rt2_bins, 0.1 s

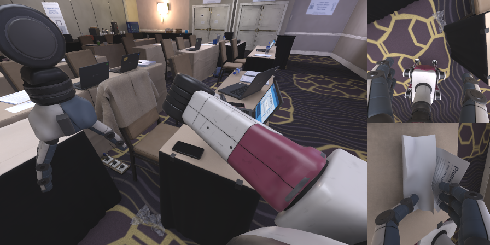R 479 -558 34, -49 -20 -85, -79 -32 53, 39, tips 0 -29 145, 23 28 146, 0 28 146, -23 28 147. L 531 -22 269, 0 0 -100, 0 -100 0, 126, tips 0 76 145, 23 -74 147, 0 -74 147, -23 -74 147. Camera 219 -53 519, 67 -50 -55, -60 -80 0

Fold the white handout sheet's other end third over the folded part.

0 127 127 128 134 116 128 151 128 126 128 128 129 128 128 129 128 128 130 128 128 128 128 128 128 128 0 128 128 128 128 128 128 128 128 128 128 128 128
